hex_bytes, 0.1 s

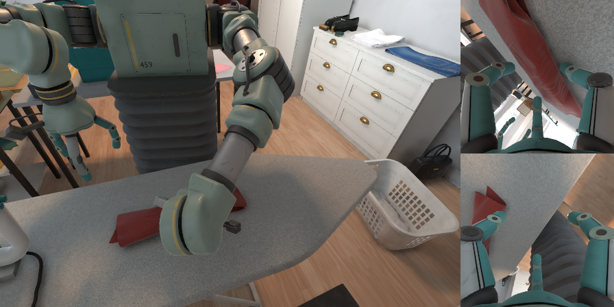R -321 373 412, 0 100 1, -30 -1 95, 109, tips 0 -63 147, 54 32 147, -54 31 147. L -93 464 335, -20 74 64, 22 67 -71, 82, tips 0 49 147, 43 -24 146, -42 -24 147. Base. Camera 1394, 1 66 75, 100 -1 0

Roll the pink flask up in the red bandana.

8008008008008008003A28008008008008008008008008008047FC8018008008006DB8007FD80D800800800800800800800800800
